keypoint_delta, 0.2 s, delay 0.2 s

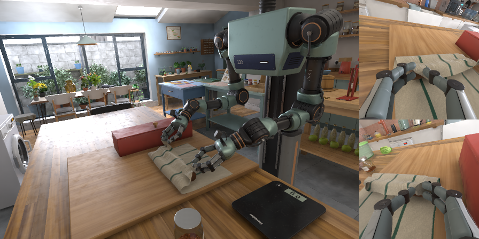R -80 379 849, -53 45 -72, -73 18 65, 13, tips 0 -16 145, 12 14 146, -12 14 146. L 39 380 634, -89 45 -8, -17 -17 97, 13, tips 0 16 145, 12 -15 146, -12 -14 146. Base. Camera 463, -2 31 95, 100 6 0

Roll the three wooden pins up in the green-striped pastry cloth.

R507483505507495493496489495t500499500i500503500m500501500 L508484501498494511494488501t500501500i500499500m500498500 B500500500
